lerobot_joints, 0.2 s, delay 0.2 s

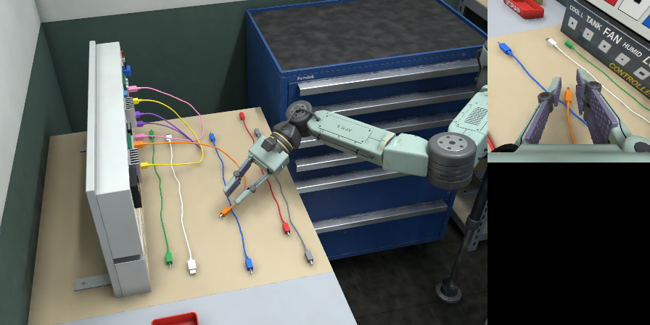R joints -61 90 96 103 155 82 -113, 885 232 65, 66 60 -45, 75 -58 32, 23. Torso joints 597. Base. Camera 814 1185 914, 4 -78 -62, -100 -3 -3
{"j1.pos": -60.7, "j2.pos": 90.0, "j3.pos": 95.8, "j4.pos": 102.5, "j5.pos": 155.0, "j6.pos": 82.2, "j7.pos": -113.5, "grip.pos": 19, "t1.pos": 596.9, "forward.pos": 0.0, "left.pos": 0.0, "turn_left.pos": 0.0}

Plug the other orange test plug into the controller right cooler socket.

{"j1.pos": -58.3, "j2.pos": 91.0, "j3.pos": 100.7, "j4.pos": 100.3, "j5.pos": 155.3, "j6.pos": 80.4, "j7.pos": -117.7, "grip.pos": 19, "t1.pos": 597.6, "forward.pos": 0.1, "left.pos": 0.0, "turn_left.pos": 0.0}
